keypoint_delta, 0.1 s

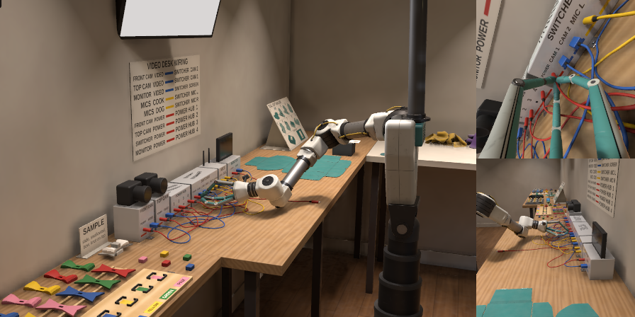R -137 674 2262, -91 24 34, 23 97 -8, 1, tips 0 -5 199, 5 5 197, -6 6 197. Base. Camera 717, 0 22 98, 100 0 0

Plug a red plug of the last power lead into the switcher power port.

R497501502496481503505520499t500517495i477486488m523485488 B500500500
